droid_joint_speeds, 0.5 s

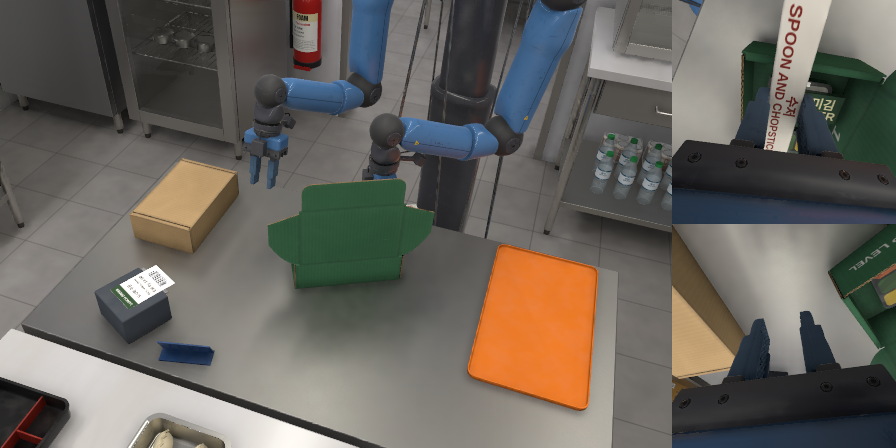R joints 21 -5 120 7 -101 -23, 424 -322 151, 26 2 -96, -7 100 0, 34. L joints -42 5 106 0 -111 -14, 360 -35 126, 0 1 -100, 83 56 0, 31. Torso joints 816. Base. Camera 1480 376 1111, -68 -32 -66, -45 89 3

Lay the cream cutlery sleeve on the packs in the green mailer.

[-0.01, -0.01, 0.01, 0.00, 0.00, 0.00, 0.64, -0.11, 0.44, -0.59, 0.00, 0.16, 0.14, 0.69, 0.000, 0.000, 0.000, 0.000]
